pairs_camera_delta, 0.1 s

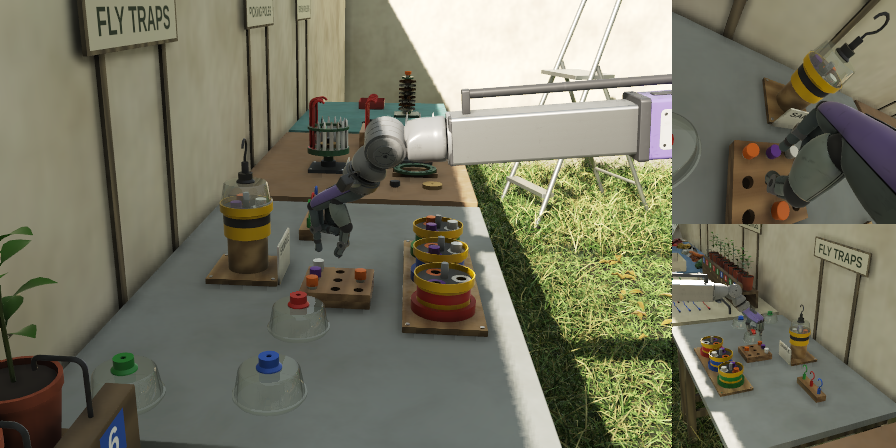R -14 42 1245, 1 95 31, -77 -19 61, 13, tips 15 25 122, 15 70 123, 6 36 87, -9 32 78, -18 32 70. Base. Camera 521, 0 -95 -30

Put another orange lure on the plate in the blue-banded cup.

position x=-25 y=+20 z=-1 rotation rx=-0.3 ry=-6.6 rz=-1.5 grip=-1 thumb thumb_x=+0 thumb_y=-1 thumb_z=+0 index index_x=+0 index_y=+0 index_z=+0 middle middle_x=+0 middle_y=+0 middle_z=+0 ring ring_x=+0 ring_y=+0 ring_z=-1 little little_x=+0 little_y=+0 little_z=+1 | base forward=+0 left=+0 turn_left=+0.0
